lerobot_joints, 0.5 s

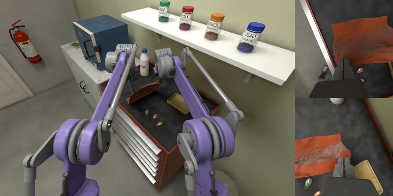R joints -9 38 86 -7 60 -3, 716 -92 1061, 43 -4 -90, 21 -97 14, 2. L joints -9 37 82 2 80 35, 631 70 1062, 9 -6 -99, 44 -89 9, 1. Torso joints 321. Camera 37 -1 1603, 69 -1 -72, -2 -100 0
{"right_j1.pos": -8.6, "right_j2.pos": 37.5, "right_j3.pos": 86.0, "right_j4.pos": -7.3, "right_j5.pos": 60.2, "right_j6.pos": -3.2, "right_grip.pos": 2, "left_j1.pos": -8.6, "left_j2.pos": 36.8, "left_j3.pos": 82.3, "left_j4.pos": 1.9, "left_j5.pos": 79.5, "left_j6.pos": 34.9, "left_grip.pos": 1, "t1.pos": 321.3}

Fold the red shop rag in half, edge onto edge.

{"right_j1.pos": -7.8, "right_j2.pos": 30.0, "right_j3.pos": 78.3, "right_j4.pos": -6.4, "right_j5.pos": 62.7, "right_j6.pos": 8.5, "right_grip.pos": 0, "left_j1.pos": -10.1, "left_j2.pos": 39.3, "left_j3.pos": 68.1, "left_j4.pos": -1.6, "left_j5.pos": 81.7, "left_j6.pos": 25.6, "left_grip.pos": 1, "t1.pos": 321.3}
